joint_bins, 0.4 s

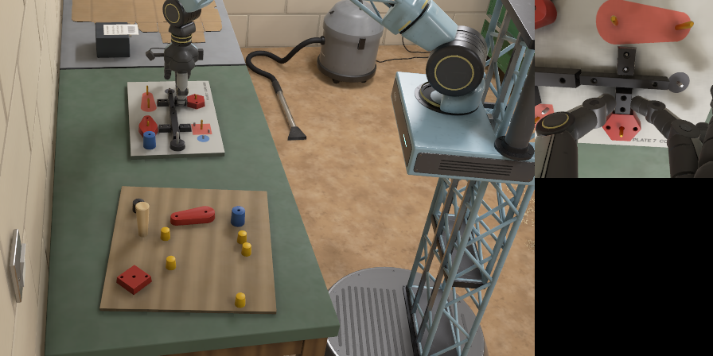R joints 16 56 -11 84 16 42 43, 766 -308 907, 1 1 -100, 22 -98 -1, 18, tips 0 -22 176, 30 113 167, 0 19 178, -30 112 167. Torso joints 620. Base. Camera 540 1535 2031, -3 -79 -61, -100 -3 9

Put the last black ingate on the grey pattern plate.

128 131 128 127 128 126 128 5 128 128 128 128 128 128 128 128 128 128 128 128 128 128 128 128
